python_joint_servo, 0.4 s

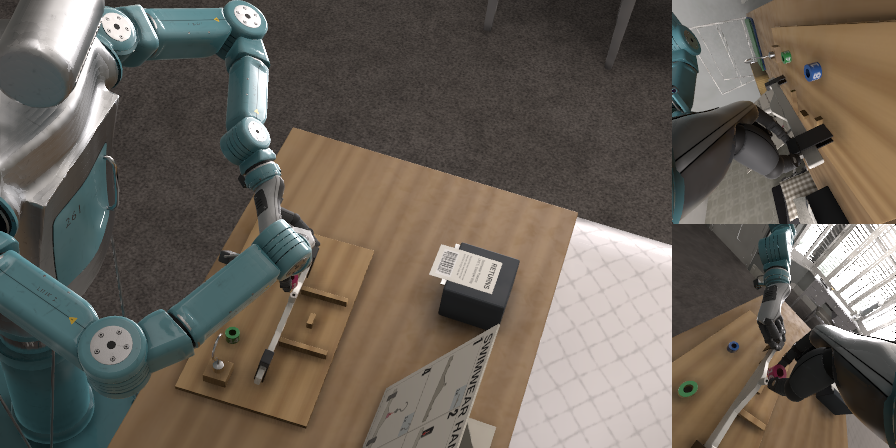R joints 94 24 -76 86 101 -67 -32, 522 -5 150, 1 1 -100, 1 100 1, 8, tips 17 31 124, 17 63 125, 6 45 62. L joints 65 56 -78 130 13 -37 -12, 518 115 89, 86 0 -51, 0 100 0, 10, tips 17 -30 124, 19 -64 125, 6 -45 63. Torso joints 232. Base. Camera 848 -1117 1584, -15 65 -74, 95 29 6
right.servo_j([1.638, 0.415, -1.334, 1.495, 1.762, -1.172, -0.551])
right.gripper.move(0.008)
right.move_thumb(0.017, 0.031, 0.124)
right.move_index(0.017, 0.063, 0.125)
right.move_middle(0.006, 0.045, 0.062)
left.servo_j([1.138, 0.981, -1.362, 2.267, 0.220, -0.652, -0.217])
left.gripper.move(0.010)
left.move_thumb(0.017, -0.030, 0.124)
left.move_index(0.019, -0.064, 0.125)
left.move_middle(0.006, -0.045, 0.063)
torso.move(0.232)
base.move(0.000, 0.000, 0.000)

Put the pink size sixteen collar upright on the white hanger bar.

right.servo_j([1.639, 0.415, -1.334, 1.495, 1.761, -1.172, -0.549])
right.gripper.move(0.000)
right.move_thumb(0.021, 0.060, 0.112)
right.move_index(0.020, 0.035, 0.112)
left.servo_j([0.952, 0.963, -1.299, 2.262, -0.110, -0.622, -0.157])
left.gripper.move(0.000)
left.move_thumb(0.022, -0.057, 0.113)
left.move_index(0.020, -0.036, 0.113)
